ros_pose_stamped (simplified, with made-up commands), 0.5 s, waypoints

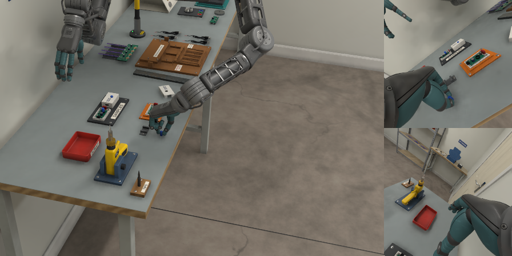R 609 -184 1038, 0 0 -100, 100 0 0, 96, tips 15 -12 123, 21 106 124, 4 106 125, -13 107 122. L 569 96 819, 1 -5 -100, 1 100 -5, 0, tips 15 -34 125, 16 -55 126, 7 -44 73, -10 -40 65. Base. Camera 1992 475 1869, -80 -15 -57, -22 98 4
right_pose: {position: {x: 0.6091, y: -0.1837, z: 1.0383}, orientation: {x: 0.707, y: 0.707, z: 0.000, w: 0.000}}
right_gripper: {position: 0.0960}
right_thumb: {thumb_x: 0.0149, thumb_y: -0.0120, thumb_z: 0.1231}
right_index: {index_x: 0.0211, index_y: 0.1057, index_z: 0.1242}
right_middle: {middle_x: 0.0039, middle_y: 0.1063, middle_z: 0.1253}
right_ring: {ring_x: -0.0126, ring_y: 0.1067, ring_z: 0.1216}
left_pose: {position: {x: 0.5692, y: 0.0957, z: 0.8193}, orientation: {x: 0.007, y: 1.000, z: -0.027, w: 0.004}}
left_gripper: {position: 0.0002}
left_thumb: {thumb_x: 0.0150, thumb_y: -0.0344, thumb_z: 0.1246}
left_index: {index_x: 0.0163, index_y: -0.0553, index_z: 0.1257}
left_middle: {middle_x: 0.0067, middle_y: -0.0438, middle_z: 0.0734}
left_ring: {ring_x: -0.0099, ring_y: -0.0402, ring_z: 0.0652}
base: {forward: 0.0000, left: 0.0000, turn_left: 0.000}

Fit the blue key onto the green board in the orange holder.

right_pose: {position: {x: 0.6092, y: -0.1840, z: 1.0374}, orientation: {x: 0.707, y: 0.707, z: 0.001, w: 0.001}}
left_pose: {position: {x: 0.5557, y: 0.0875, z: 0.8543}, orientation: {x: 0.007, y: 1.000, z: -0.027, w: 0.004}}
left_gripper: {position: 0.0000}
left_thumb: {thumb_x: 0.0161, thumb_y: -0.0432, thumb_z: 0.1222}
left_index: {index_x: 0.0174, index_y: -0.0473, index_z: 0.1228}
left_middle: {middle_x: 0.0067, middle_y: -0.0439, middle_z: 0.0676}
left_ring: {ring_x: -0.0099, ring_y: -0.0402, ring_z: 0.0597}
base: {forward: 0.0006, left: -0.0001, turn_left: 0.000}
